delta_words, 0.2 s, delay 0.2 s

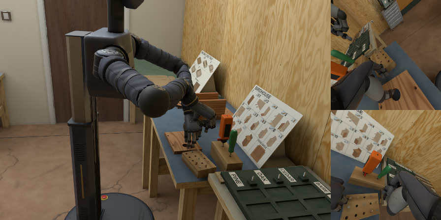R 200 533 1068, 9 100 0, 99 -9 -13, 0, tips 21 44 80, 17 48 125, 6 44 74, -10 40 66, -23 38 59. L 148 673 1201, 0 100 -1, -25 0 97, 40, tips 15 -19 125, 24 -74 126, 6 -74 125, -10 -40 66, -22 -39 59. Base. Camera 723, 2 39 92, 100 -6 0

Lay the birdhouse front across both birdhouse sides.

R right 0t501500501i500500500m500500500r500500500l500500500 L right 1 down 14 tipaway 1 open 1t500500500i500500500m500500500r500500500l501500499 B500500500
